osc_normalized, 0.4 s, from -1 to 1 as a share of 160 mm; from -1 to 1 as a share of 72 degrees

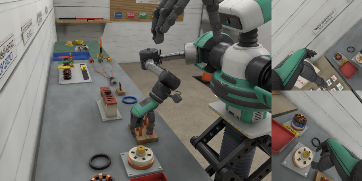R 461 20 120, 0 1 -100, 100 2 0, 23, tips 15 21 125, 15 74 126, 6 43 74, -10 40 66, -22 39 60. L 480 317 526, -1 -1 -100, -98 17 0, 96, tips 15 12 123, 21 -106 124, 4 -106 125, -13 -107 122, -28 -104 102. Base. Camera 700 700 591, -28 -88 -39, -96 29 2

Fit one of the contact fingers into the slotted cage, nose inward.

[-0.076, -0.224, -0.014, 0.000, -0.001, -0.007, 0.76, 0.000, 0.020, -0.001, 0.001, -0.016, 0.000, 0.000, -0.002, 0.002, 0.000, 0.000, 0.006, 0.005, 0.000, -0.001, 0.000, 0.000, 0.000, 0.000, 0.000, 0.000, -1.00, 0.000, 0.000, 0.000, 0.000, 0.000, 0.000, 0.000, 0.000, 0.000, 0.000, 0.000, 0.000, 0.000, 0.000, 0.000, 0.000, 0.000, 0.000]
